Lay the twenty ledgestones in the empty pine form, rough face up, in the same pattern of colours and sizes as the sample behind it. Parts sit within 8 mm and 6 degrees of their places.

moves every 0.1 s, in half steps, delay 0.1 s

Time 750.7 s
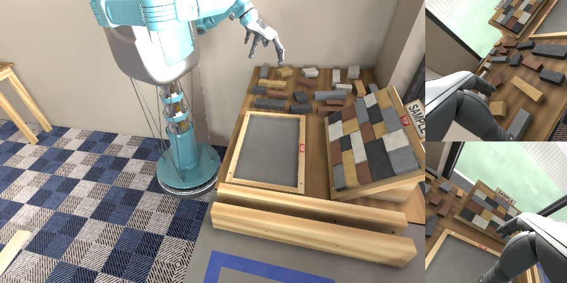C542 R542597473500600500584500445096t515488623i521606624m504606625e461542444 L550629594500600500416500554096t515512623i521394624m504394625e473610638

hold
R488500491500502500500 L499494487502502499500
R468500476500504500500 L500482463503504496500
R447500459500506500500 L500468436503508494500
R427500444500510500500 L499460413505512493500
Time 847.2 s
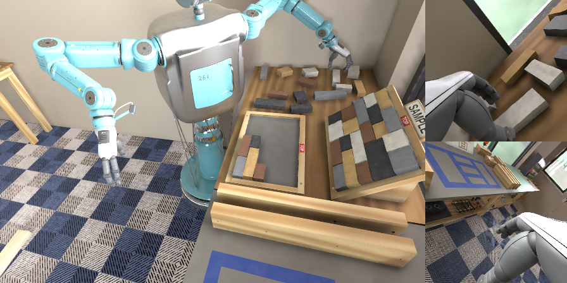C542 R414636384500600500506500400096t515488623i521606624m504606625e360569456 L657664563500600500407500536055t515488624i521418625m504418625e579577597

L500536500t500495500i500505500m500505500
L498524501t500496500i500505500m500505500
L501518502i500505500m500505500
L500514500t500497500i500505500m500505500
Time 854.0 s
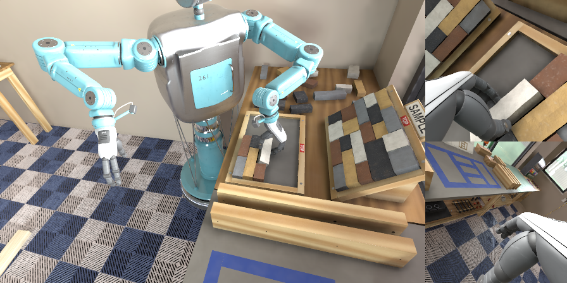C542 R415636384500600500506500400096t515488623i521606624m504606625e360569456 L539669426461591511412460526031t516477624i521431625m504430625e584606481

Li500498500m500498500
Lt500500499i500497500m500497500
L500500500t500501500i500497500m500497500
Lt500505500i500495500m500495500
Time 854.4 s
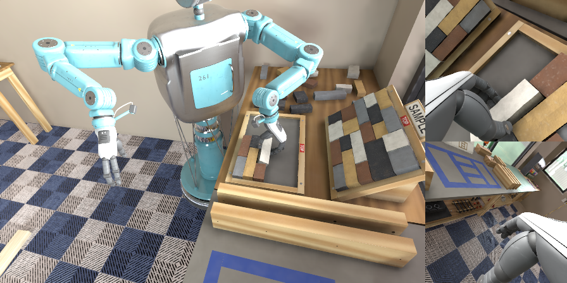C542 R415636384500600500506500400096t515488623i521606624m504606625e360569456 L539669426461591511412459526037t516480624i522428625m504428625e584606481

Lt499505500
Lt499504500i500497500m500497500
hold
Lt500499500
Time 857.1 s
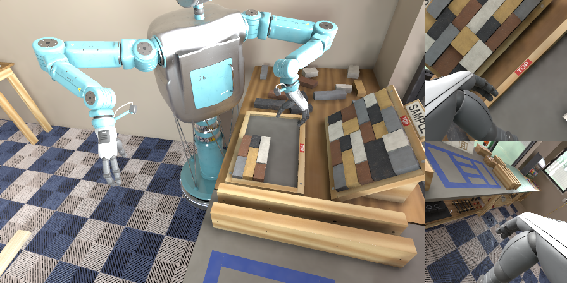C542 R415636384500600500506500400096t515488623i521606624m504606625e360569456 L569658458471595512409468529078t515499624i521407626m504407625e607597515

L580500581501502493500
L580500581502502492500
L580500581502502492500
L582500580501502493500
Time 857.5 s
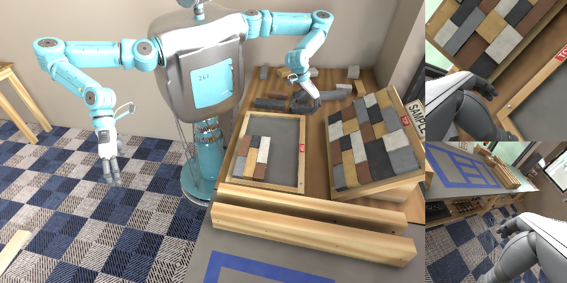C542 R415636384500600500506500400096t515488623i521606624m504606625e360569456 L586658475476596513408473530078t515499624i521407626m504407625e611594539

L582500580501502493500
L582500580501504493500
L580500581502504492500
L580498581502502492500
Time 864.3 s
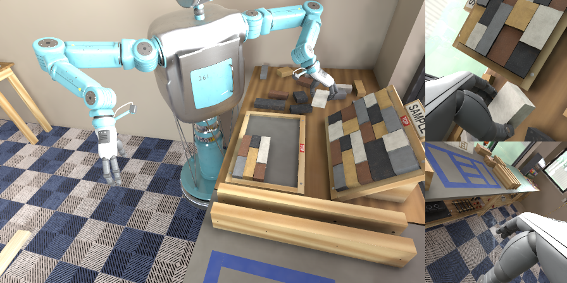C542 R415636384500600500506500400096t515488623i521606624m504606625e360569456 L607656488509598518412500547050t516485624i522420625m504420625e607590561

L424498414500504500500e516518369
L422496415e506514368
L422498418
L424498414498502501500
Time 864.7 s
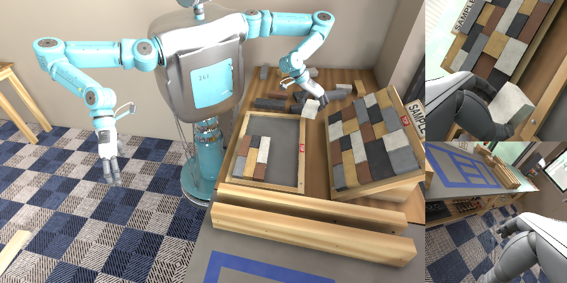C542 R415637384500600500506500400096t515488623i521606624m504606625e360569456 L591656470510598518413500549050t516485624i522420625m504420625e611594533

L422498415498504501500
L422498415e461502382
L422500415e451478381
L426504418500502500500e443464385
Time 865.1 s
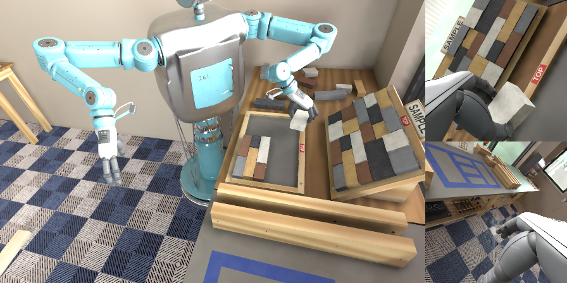C542 R415636384500600500506500400096t515488623i521606624m504606625e360569456 L575656452510598517414500550050t516485624i522420625m504420625e605598507

L428506421500504500500e440468401
L438504431e444486424
L453502449498502501500e454500448
L469500469
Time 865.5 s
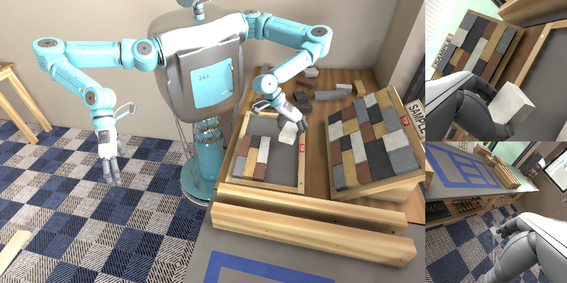C542 R415636384500600500506500400096t515488623i521606624m504606625e360569456 L562658437510598517414500552050t516485624i522420625m504420625e592593486

L488498486t500471493i499520496m501512497
L498496497
hold
hold
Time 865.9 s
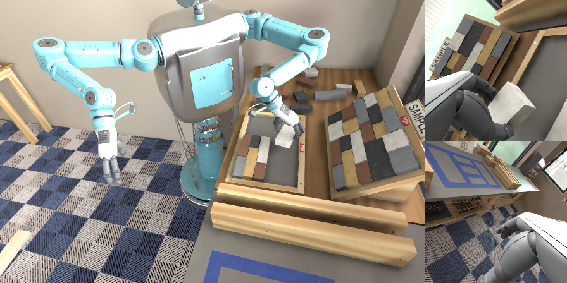C542 R415636384500600500506500400096t515488623i521606624m504606625e360569456 L559658434510598517415500552050t515485624i522421625m505420625e589593483

B499499501
B495494506
B488484515
B479473526
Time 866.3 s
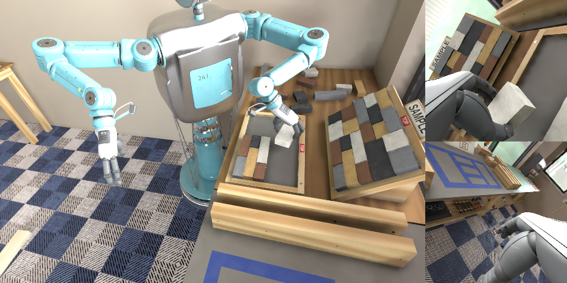C542 R415636384499600500507500400096t515488623i521606624m504606625e359569455 L558658435509598517414500551049t515485624i522421625m505420625e588593484

B471463535
B467456541
B465452544
Lt502471493 B465453544
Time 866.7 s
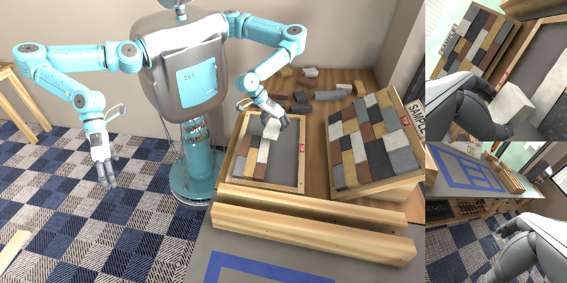C542 R409636381500600500518500402096t515488623i521606624m504606625e348569447 L546658448508598518409500541049t515485624i522421625m505420625e573593498

B468457541
B473464535
B479473527
B487483516
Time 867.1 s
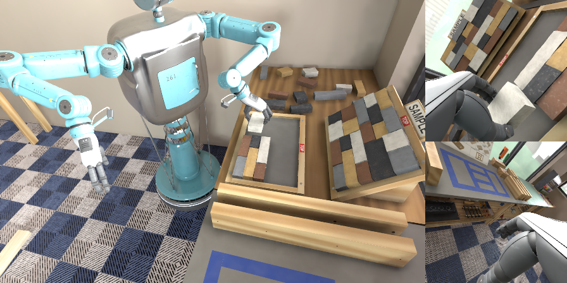C542 R404636377500600500530500405096t515488623i521606624m504606625e335569434 L532658460506598518405500530049t515485624i522421625m505420625e552593513

hold
hold
hold
hold
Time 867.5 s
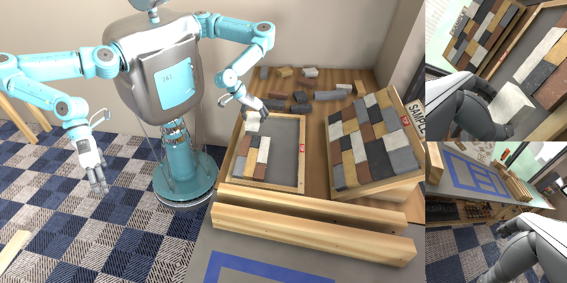C542 R404636376500600500531500405096t515488623i521606624m504606625e332569431 L530658461505598519404500529049t515485624i522421625m505420625e547593516

hold
Lt503471493
hold
hold
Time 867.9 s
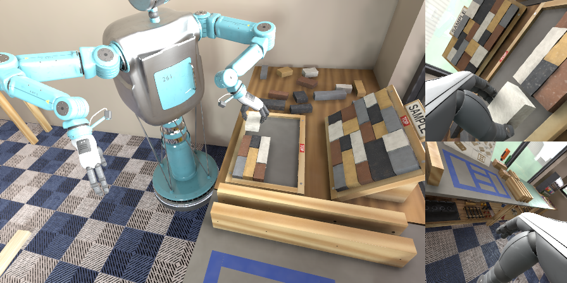C542 R404636376500600500531500405096t515488623i521606624m504606625e332569431 L530658461505598519404500529049t515485624i522421625m505420625e547593516

L497512504
L497526506499498498500
L499536507
L499536503
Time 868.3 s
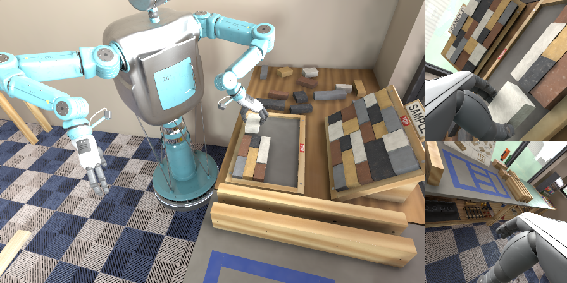C542 R404636376500600500531500405096t515488623i521606624m504606625e332569431 L530662462506598518404500528049t516485624i522421625m505420625e547595516

L497532499
L494524497
L494516497
L494512497
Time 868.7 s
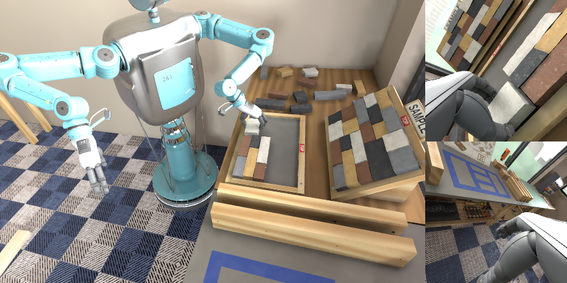C542 R404636376500600500531500405096t515488623i521606624m504606625e332569431 L529668462506598518404501528049t516485624i522421625m505420625e546599515

L496508497
L497504499
hold
hold
L500498500
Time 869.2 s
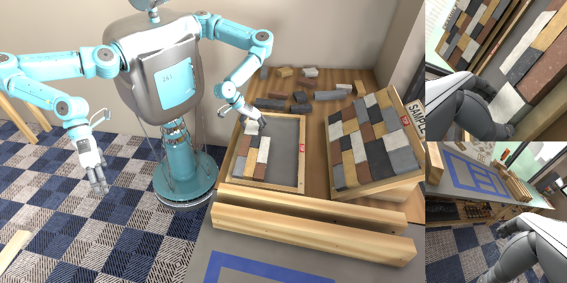C542 R403636376500600500531500405096t515488623i521606624m504606625e332569431 L529670461506598518404501528049t516485624i521421625m505420625e545601515

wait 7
L500500500t501479496i499514498m500508498
Lt500494500i500504500m500502500
Lt500501500i500499500m500499500
L498500501t500501500i500499500m500499500
Lt500501500i500498500m500498500
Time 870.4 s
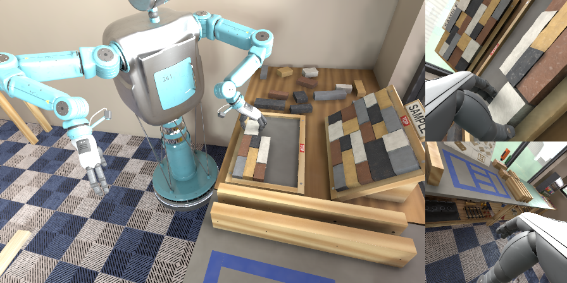C542 R403636376500600500531500405096t515488623i521606624m504606625e332569431 L529670461506598518404501528053t516487625i522419626m505419626e545601515

Lt500502500i500498500m500498500
Lt500507500i500494500m500494500
Li500494500
Lt499504500i500497500m499497500
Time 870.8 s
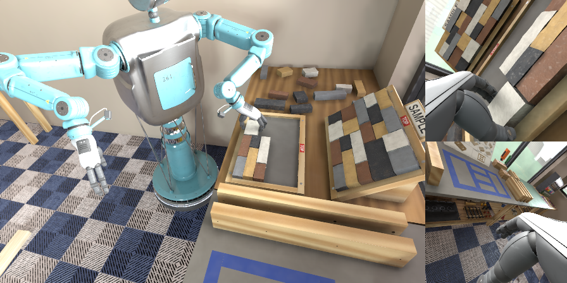C542 R403636376500600500531500405096t515488623i521606624m504606625e332569431 L529670461506598518404501528062t516491625i522414626m505414626e545601515

Li500501500m499500500
hold
hold
L500476500t500504500i500496500m500496500
L504454503500498500500t500506500i500493500m500494500
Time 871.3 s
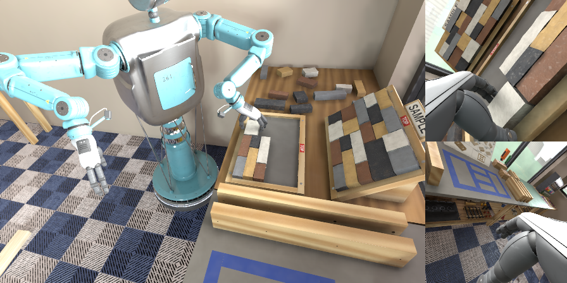C542 R403636376500600500531500405096t515488623i521606624m504606625e332569431 L529670462506598518404501528065t515494625i522414626m504413626e545601515

L525444520499488498500e518444515
L549450542498476497500e524426526
L563466554495468496500e528444542
L567486561495464496500e527476552
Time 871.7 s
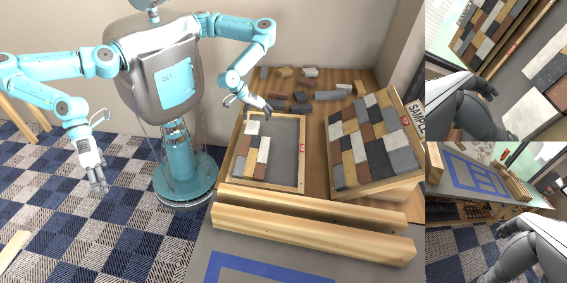C542 R403636376500600500531500405096t515488623i521606624m504606625e332569431 L534660466506598518402502520077t515499625i522407626m504407626e548591518

L568498563495462496500e524478551
L566500564494462494500e518480549
L564500565497462495500e518488552
L562498566497462495500
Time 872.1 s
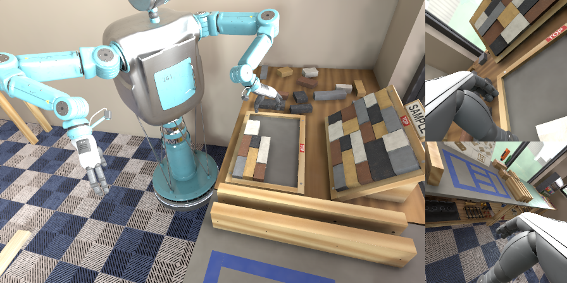C542 R403636376500600500531500405096t515488623i521606624m504606625e332569432 L549658480505599514401506489077t515499625i522407626m504407626e553586529

L559500568495462496500
L554500568495462496500
L553500569497462495500
L551500570497464495500
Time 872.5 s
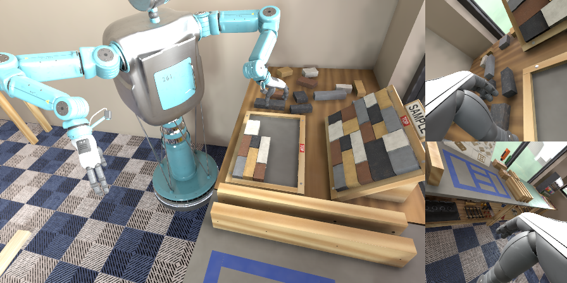C542 R403636376500600500531500405096t515488623i521606624m504606625e332569431 L561658494504599513408508462077t515499625i522407626m504407626e557586542

L550500573495464496500e504496560
L547500575495462496500
L544500574496462497500
L542500575496462497500
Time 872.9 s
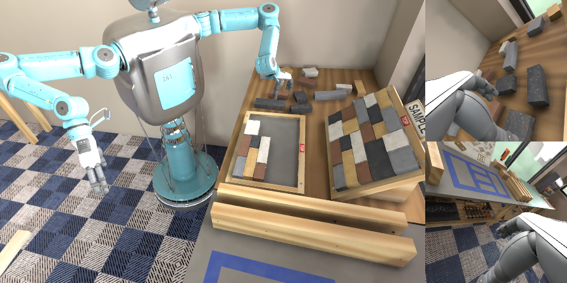C542 R403636376500600500531500405096t515488623i521606624m504606625e332569431 L570658508504599510420509441077t515499625i522407626m504407626e558586554

L540500576496462497500
L537500578496464497500
L535500579498464497500
L532500578498462497500e489496550
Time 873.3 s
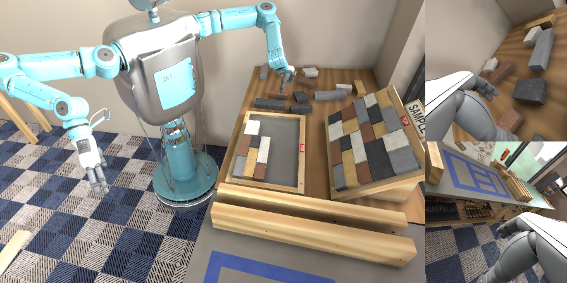C542 R403636376500600500531500405096t515488623i521606624m504606625e332569431 L579658524502600508439508421077t515499625i522407626m504407626e556587567

L531500579496462497500e487496551
L530500582496462497500e484498553
L526500584497462499500
L525498585497462499500
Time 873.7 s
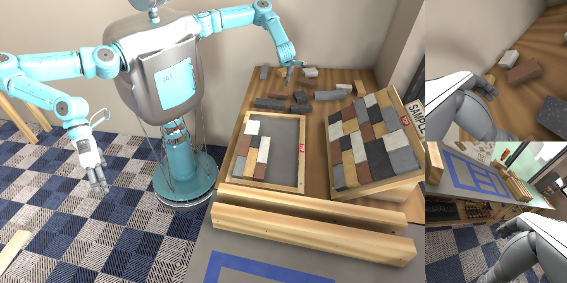C542 R404636376500600500531500405096t515488623i521606624m504606625e332569431 L586658543502600506466506406077t515499625i522407626m504407626e553587578

L520500585497462499500
L518500586497464499500
L517500587497464499500
L515502588497462499500
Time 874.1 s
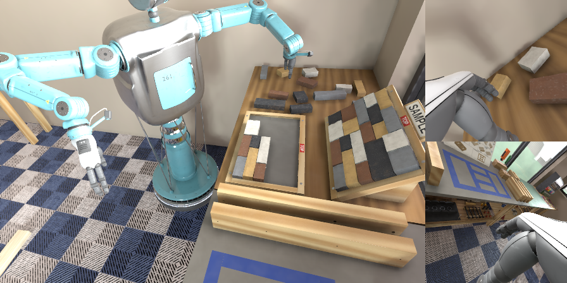C542 R404636376500600500531500405096t515488623i521606624m504606625e332569431 L590658561501600504493504400077t515499625i522407626m504407626e549587588

L513504589497462499500
L511506590497462499500
L509510589497464499500
L506512584497468499500
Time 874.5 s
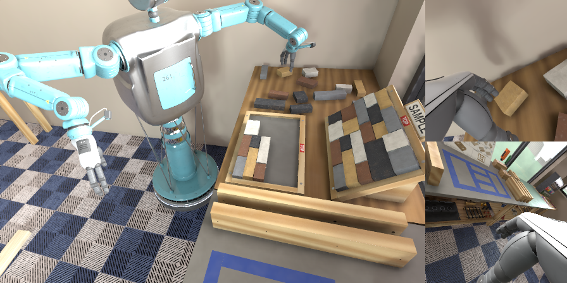C542 R403636376500600500531500405096t515488623i521606624m504606625e332568431 L593659580500600501521501402077t515499625i522407626m504407626e545588595

L503510567498474501500
L501506547500480500500
L500502525
L500500509500496500500
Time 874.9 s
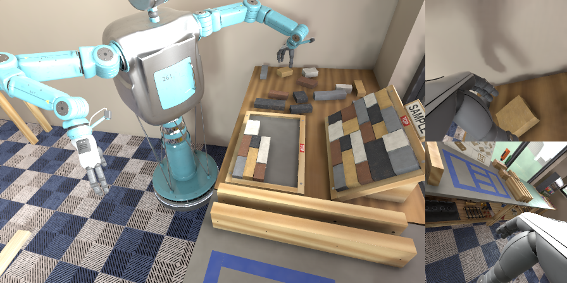C542 R403636376500600500531500405096t515488623i521606624m504606625e332568431 L594661592500600500537500407077t515499625i522407626m504407626e543588599

L500500500
hold
hold
L502526499500506500500t500496500i500504500m500505500
L503548498502510499500
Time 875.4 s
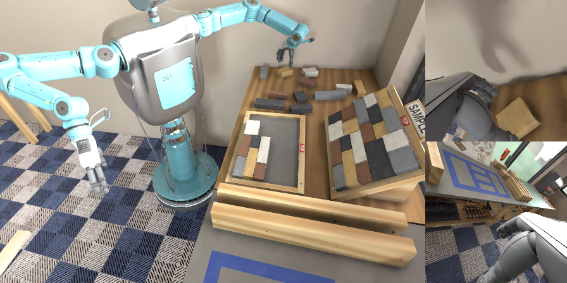C542 R403636376500600500531500405096t515488623i521606624m504606625e332568431 L594661593500600500538500408077t515499625i522407626m504407626e543588599

L502548499502508499500t500496500i500504500m500505500
L500534500t500496500i500504500m500505500
L498524501t500496500i500504500m500505500
L500520500t500496500i500504500m500505500
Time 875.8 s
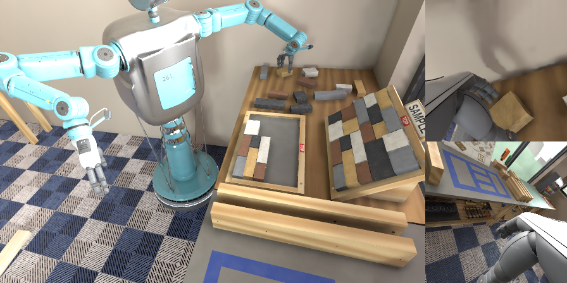C542 R404636376500600500531500405096t515488623i521606624m504606625e332569431 L594669592500600501533501406069t516495625i522411626m504412626e544589596

L502514499t500496500i500504500m500505500
L502508499t500496500i500504500m500505500
Lt500496500i500504500m500501500
Lt500496500i500505500
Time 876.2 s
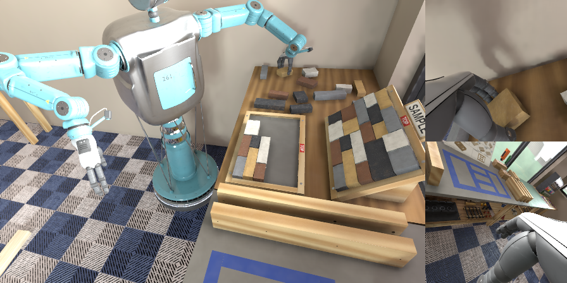C542 R403636376500600500531500405096t515488623i521606624m504606625e332568431 L594673593500600501534501406057t516490625i521417626m504419626e545590595

Lt500496500i500505500
Lt500496500i499500500
Lt500495499i499503499m500502499
Lt501484498i499510499m500506499
Lt501474495i500518497m500510498
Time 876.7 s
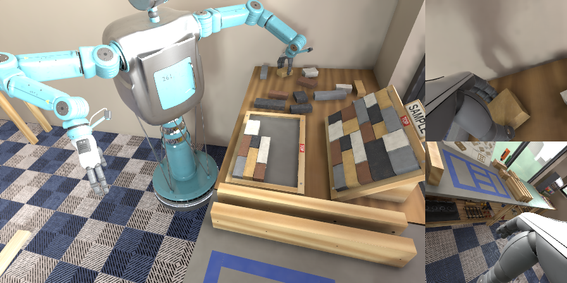C542 R403636376500600500531500405096t515488623i521606624m504606625e332568431 L594673592500600501533500406053t515487624i521419626m504419626e545590595

Lt502472494i500519497m500510498
Lt502470493i500520496m500511497
L500486500
L500462500i499520496m500511498
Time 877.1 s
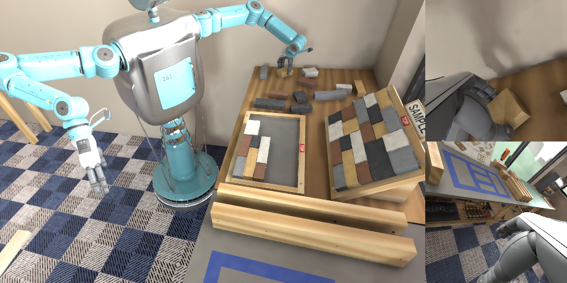C542 R403636376500600500531500405096t515488623i521606624m504606625e332568431 L594673592500600501533500406050t515485624i521421625m504420625e545590595

L497436490500504500500
L489418472500512500500
L482426451499522503500
L475456431500532504500
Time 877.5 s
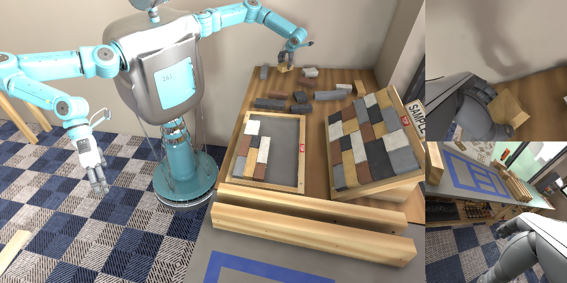C542 R404636376500600500531500405096t515488623i521606624m504606625e332568431 L593662590500600501530500405050t515485624i521421625m504420625e542588599

L471484420501536506500
L471496415500538504500
L472498417498538505500
L472498417498538505500
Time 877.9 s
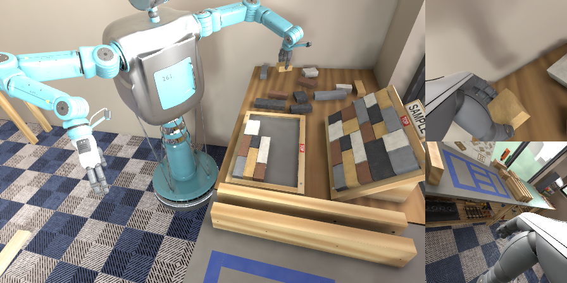C542 R404636376500600500531500405096t515488623i521606624m504606625e332569431 L587656574497600501505501400050t515485624i521421625m504420625e543587599

L470500418498538505500
L470500418498538505500e523498467
L470498418498538505500e522496462
L472496417498536505500e524494457
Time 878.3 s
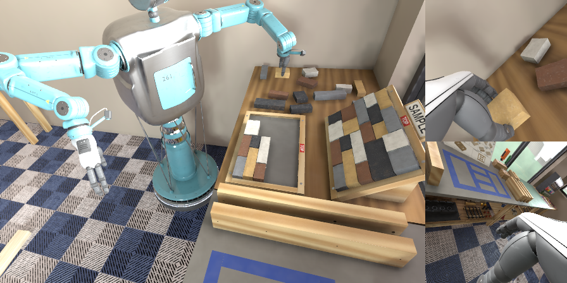C542 R404636376500600500531500405096t515488623i521606624m504606625e332569431 L582656559495600502481501402050t515485624i521421625m504421625e547588593

L470498418498536505500e523494455
L472498417497538506500
L472498417497538506500
L470498418497538506500
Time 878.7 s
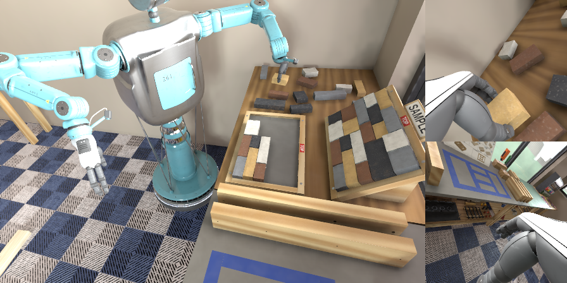C542 R403636376500600500531500405096t515488623i521606624m504606625e332569431 L575656540491600503452498412050t515485624i521421625m504421625e551587583

L470498418496538505500
L472498417496536505500
L472498417497536506500e515494441
L470498418497538506500e512490440
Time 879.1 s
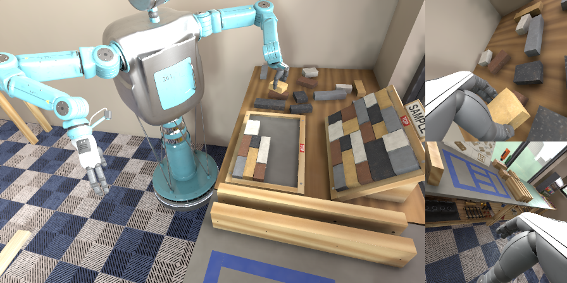C542 R404636376500600500531500405096t515488623i521606624m504606625e332569431 L570656525489599503432495427050t516485624i521421625m504421625e555587572

L470498418494538506500
L470498418494536506500
L472498417494536506500
L472498417494538506500
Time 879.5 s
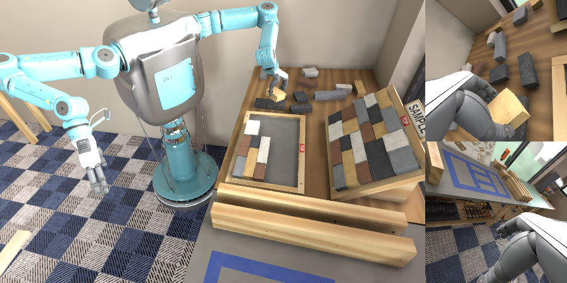C542 R403636376500600500531500405096t515488623i521606624m504606625e332569431 L562656505485599504414489450050t516485624i521421625m504420625e557586560

L470498418495538507500
L470498418495536507500e497494446
L472498417494536506500t501471493e495494446
L473498419492536507500e493496447
